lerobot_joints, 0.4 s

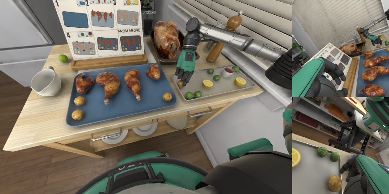R joints 85 57 -83 83 114 -110 -125, 428 -305 44, 1 0 -100, -91 42 -1, 34, tips 15 13 124, 15 81 125, 6 44 74, -10 40 66, -22 39 60. L joints 119 65 -103 63 -26 83 120, 530 342 279, 0 -44 -90, -43 81 -39, 14, tips 15 -32 124, 24 -62 125, 6 -61 125, -10 -40 66, -22 -39 60. Torso joints 270. Base. Head -14 49. Camera 116 -19 414, 55 -16 -82, -25 -97 2
{"right_j1.pos": 84.7, "right_j2.pos": 57.0, "right_j3.pos": -83.0, "right_j4.pos": 82.8, "right_j5.pos": 113.6, "right_j6.pos": -109.7, "right_j7.pos": -125.3, "right_grip.pos": 36, "right_thumb_x.pos": 14.7, "right_thumb_y.pos": 12.9, "right_thumb_z.pos": 124.3, "right_index_x.pos": 14.9, "right_index_y.pos": 80.7, "right_index_z.pos": 125.3, "right_middle_x.pos": 6.4, "right_middle_y.pos": 43.7, "right_middle_z.pos": 74.1, "right_ring_x.pos": -9.9, "right_ring_y.pos": 40.3, "right_ring_z.pos": 66.1, "right_little_x.pos": -21.6, "right_little_y.pos": 38.9, "right_little_z.pos": 59.6, "left_j1.pos": 118.6, "left_j2.pos": 64.6, "left_j3.pos": -103.0, "left_j4.pos": 62.6, "left_j5.pos": -26.3, "left_j6.pos": 83.3, "left_j7.pos": 119.7, "left_grip.pos": 15, "left_thumb_x.pos": 15.2, "left_thumb_y.pos": -32.4, "left_thumb_z.pos": 124.2, "left_index_x.pos": 23.9, "left_index_y.pos": -61.5, "left_index_z.pos": 125.2, "left_middle_x.pos": 6.2, "left_middle_y.pos": -61.4, "left_middle_z.pos": 125.4, "left_ring_x.pos": -9.9, "left_ring_y.pos": -40.1, "left_ring_z.pos": 65.8, "left_little_x.pos": -21.5, "left_little_y.pos": -39.0, "left_little_z.pos": 59.5, "t1.pos": 270.3, "forward.pos": 0.0, "left.pos": 0.0, "turn_left.pos": 0.0, "pan.pos": -14.3, "tilt.pos": 49.5}

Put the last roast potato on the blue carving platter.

{"right_j1.pos": 85.3, "right_j2.pos": 56.7, "right_j3.pos": -86.3, "right_j4.pos": 82.5, "right_j5.pos": 113.7, "right_j6.pos": -107.3, "right_j7.pos": -126.8, "right_grip.pos": 23, "right_thumb_x.pos": 14.8, "right_thumb_y.pos": 21.2, "right_thumb_z.pos": 124.3, "right_index_x.pos": 14.9, "right_index_y.pos": 71.5, "right_index_z.pos": 125.3, "right_middle_x.pos": 6.4, "right_middle_y.pos": 43.8, "right_middle_z.pos": 73.8, "right_ring_x.pos": -9.9, "right_ring_y.pos": 40.3, "right_ring_z.pos": 65.8, "right_little_x.pos": -21.4, "right_little_y.pos": 38.8, "right_little_z.pos": 59.6, "left_j1.pos": 118.8, "left_j2.pos": 64.7, "left_j3.pos": -102.9, "left_j4.pos": 62.6, "left_j5.pos": -26.3, "left_j6.pos": 83.4, "left_j7.pos": 119.8, "left_grip.pos": 15, "left_thumb_x.pos": 14.9, "left_thumb_y.pos": -31.7, "left_thumb_z.pos": 123.9, "left_index_x.pos": 23.6, "left_index_y.pos": -61.4, "left_index_z.pos": 125.5, "left_middle_x.pos": 6.2, "left_middle_y.pos": -61.8, "left_middle_z.pos": 125.4, "left_ring_x.pos": -9.9, "left_ring_y.pos": -40.1, "left_ring_z.pos": 66.3, "left_little_x.pos": -21.0, "left_little_y.pos": -38.9, "left_little_z.pos": 60.0, "t1.pos": 269.3, "forward.pos": 0.0, "left.pos": 0.2, "turn_left.pos": 0.0, "pan.pos": -14.3, "tilt.pos": 49.5}
